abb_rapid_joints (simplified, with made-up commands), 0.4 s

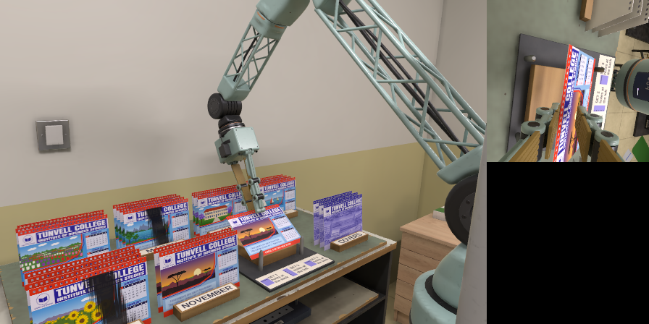R joints -4 38 103 2 67 93, 631 50 153, -48 0 -88, -88 0 48, 26. Torso joints 157. Camera -147 731 498, 76 -62 -20, -63 -78 2
MoveAbsJ [-3.8,38.0,103.4,1.8,67.1,92.5], v10, fine, tool0;
g_MoveTo 26.0;
Set_torso [156.7];

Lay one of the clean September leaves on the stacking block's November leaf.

MoveAbsJ [-3.7,42.2,101.9,1.8,63.7,92.4], v150, fine, tool0;
